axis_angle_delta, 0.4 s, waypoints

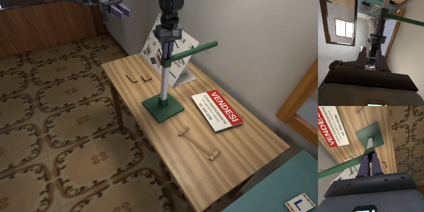R 330 -506 331, -2 0 -100, -100 9 2, 12. L 224 -306 440, 28 -95 -10, 96 28 -2, 28. Base. Camera -38 -1130 790, 32 60 -74, 89 -45 3

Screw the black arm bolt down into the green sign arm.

right position: 0.0 0.0 0.1; rotation: -0.02 0.00 -1.00 48.1; gripper: 0.0
left position: 0.0 0.0 0.0; rotation: -0.03 0.33 -0.94 0.8
base: 0.0 0.0 0.0
